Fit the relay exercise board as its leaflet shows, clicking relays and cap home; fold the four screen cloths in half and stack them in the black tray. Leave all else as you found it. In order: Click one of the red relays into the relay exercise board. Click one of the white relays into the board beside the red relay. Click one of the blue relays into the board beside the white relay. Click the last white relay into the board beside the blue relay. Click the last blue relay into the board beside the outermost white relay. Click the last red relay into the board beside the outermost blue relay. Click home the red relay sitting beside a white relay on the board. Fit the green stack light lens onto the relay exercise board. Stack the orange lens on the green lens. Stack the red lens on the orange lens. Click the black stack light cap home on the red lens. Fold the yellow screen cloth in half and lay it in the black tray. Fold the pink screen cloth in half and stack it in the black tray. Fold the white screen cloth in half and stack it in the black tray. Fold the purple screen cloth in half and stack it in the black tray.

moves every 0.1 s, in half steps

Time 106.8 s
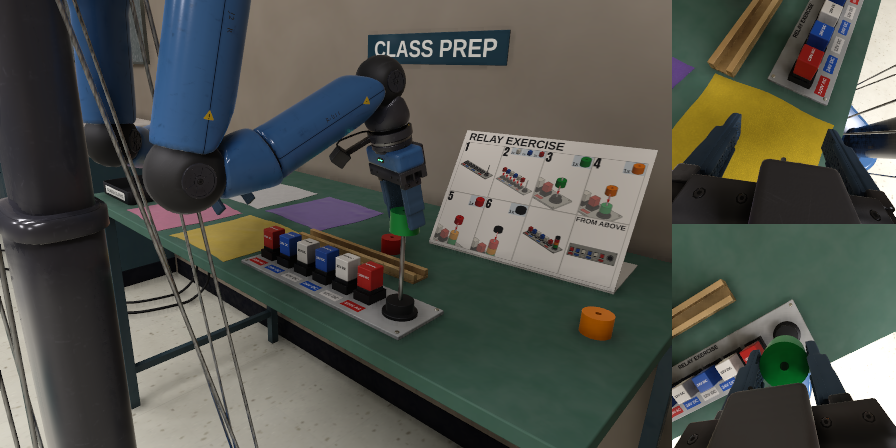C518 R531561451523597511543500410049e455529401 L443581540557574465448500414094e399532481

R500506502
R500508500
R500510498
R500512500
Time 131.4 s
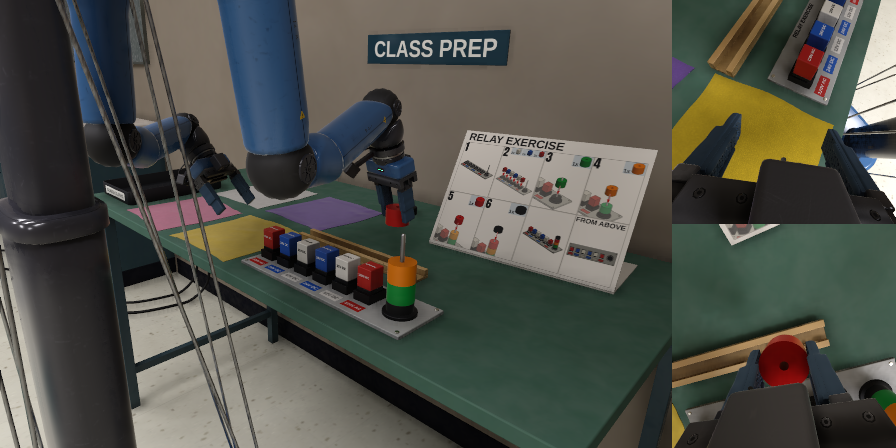C518 R534574501521596516560500420049e481532425 L443581540557574465448500414094e399532481

R498464434498514502500
R498464434500512502500
R500464433500512500500
R498464432500514500500
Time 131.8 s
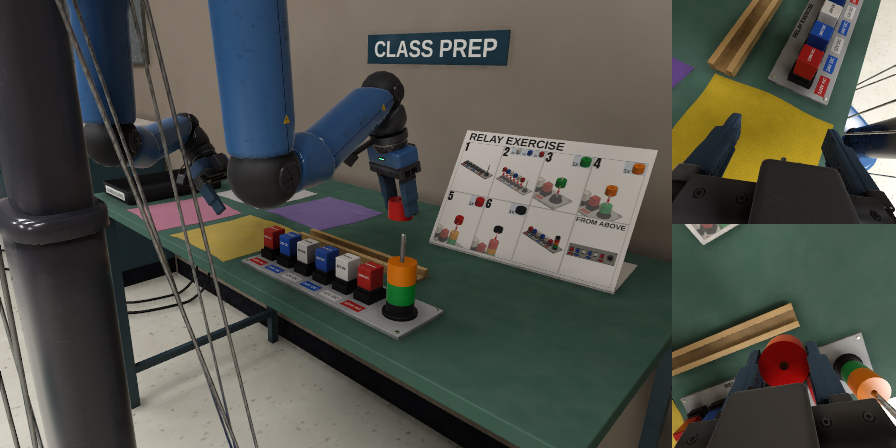C518 R534566486522597514552500415049e476533416 L443581540557574465448500414094e399532481

R498466434498514500500
R496472432498512500500
R496478432500512500500
R494486429
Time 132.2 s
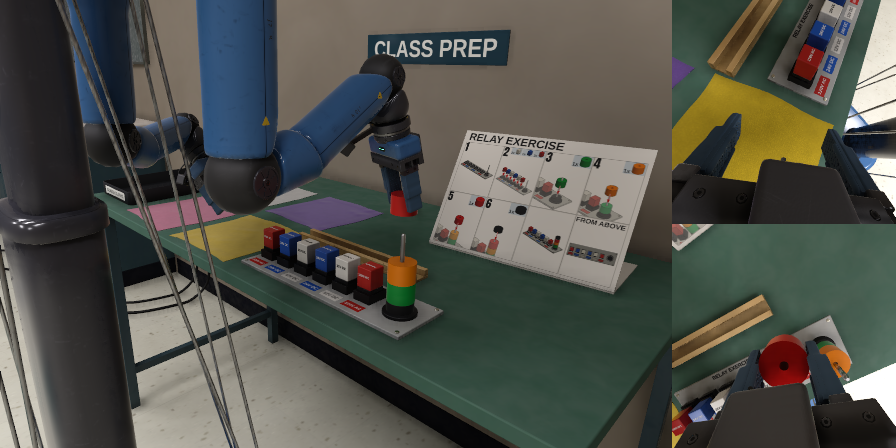C518 R533560471523597512544500410049e470532409 L443581540557574465448500414094e399532481

R493494429
R491502427
R491506429
R493508447
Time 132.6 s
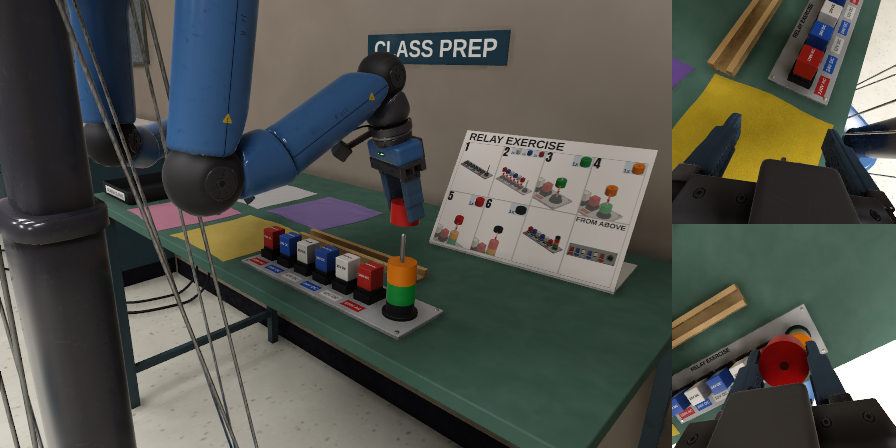C518 R531560455523597512543501410049e459530402 L443581540557574465448500414094e399532481

R495510466
R499508485
R501504496498500500500
hold
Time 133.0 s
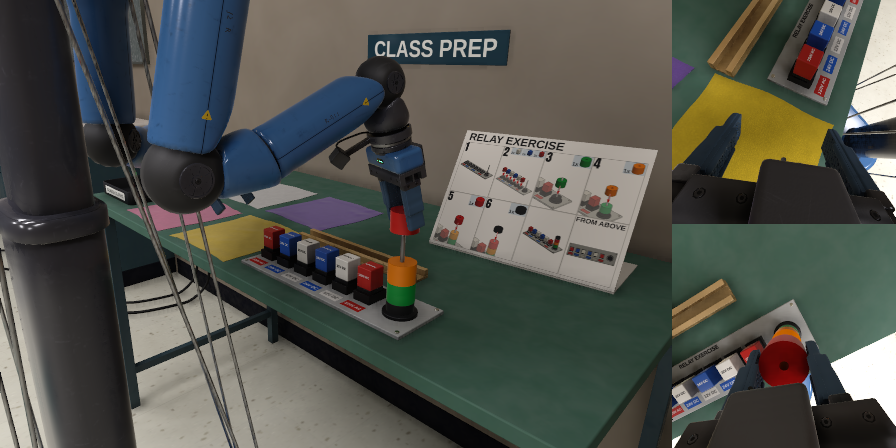C518 R531561451523597511543500410049e455529401 L443581540557574465448500414094e399532481

hold
R500502500
R500504500
R500506500
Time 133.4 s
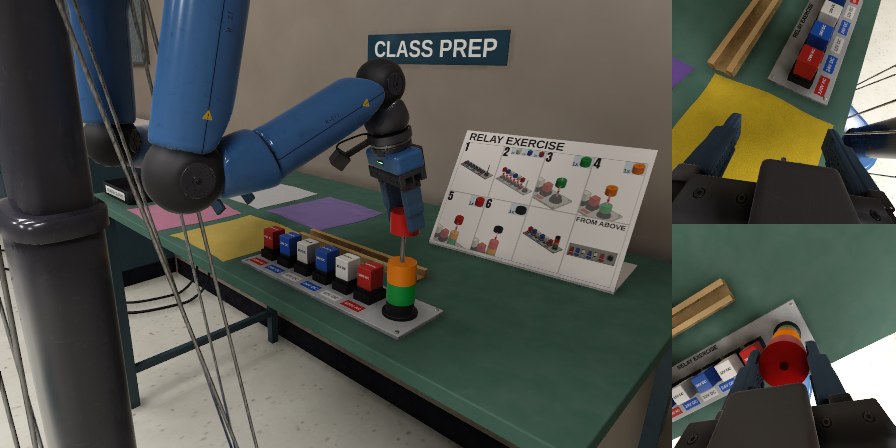C518 R531562451523597511543500410049e455529401 L443581540557574465448500414094e399532481

R500508500
R500510500
R500510500
R500514500
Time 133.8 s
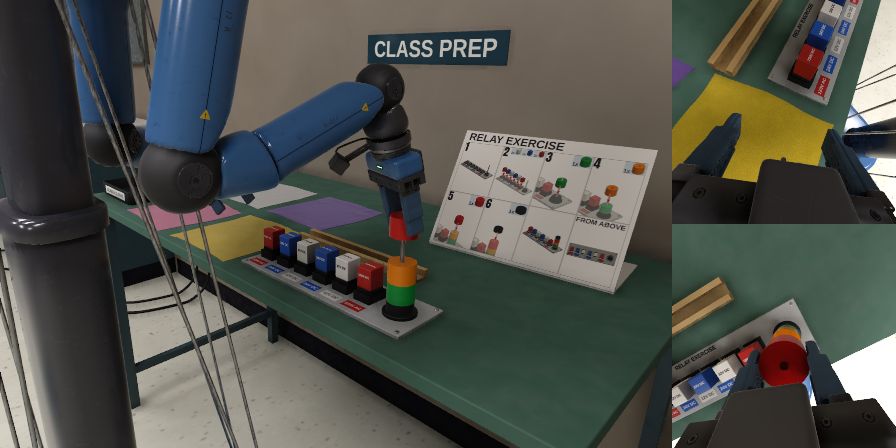C518 R531564451523597511543500410049e455529400 L443581540557574465448500414094e399532481

R502520500
R502526500
R502530500
R502532500
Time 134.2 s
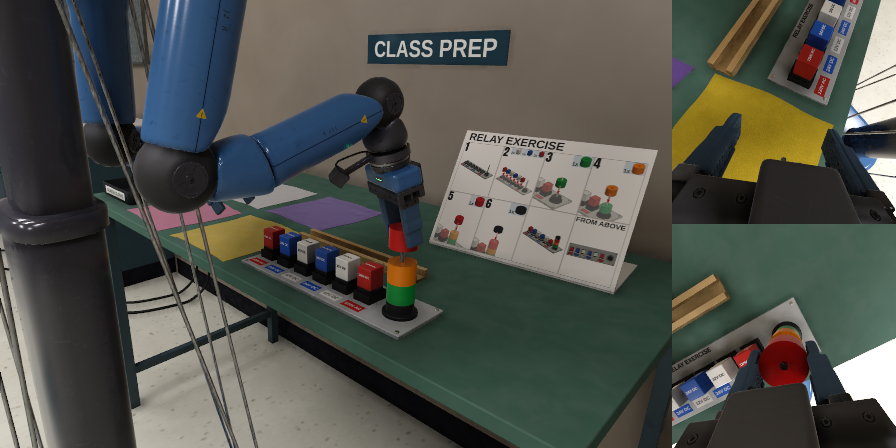C518 R531570451523597511543500410049e453529399 L443581540557574465448500414094e399532481

R502530500
R502524500
R502516500
R502510500
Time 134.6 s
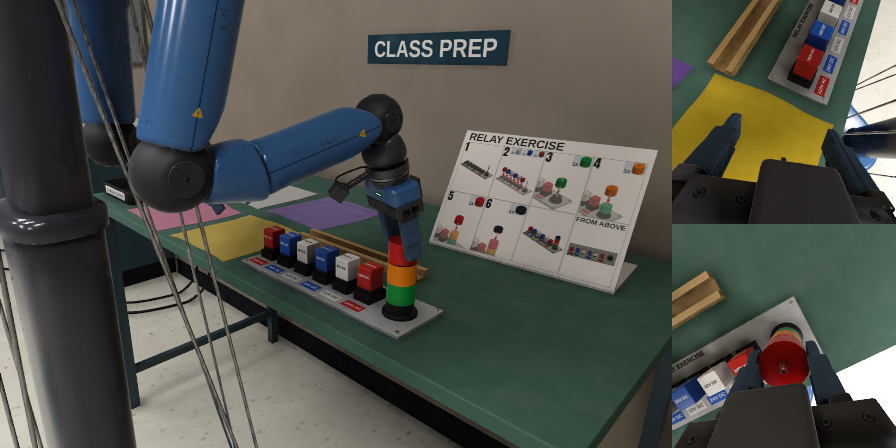C518 R531575451523597511543500410049e452528399 L443581540557574465448500414094e399532481

R502506500
R502504500
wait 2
R502502500
R502500500500500500514
hold
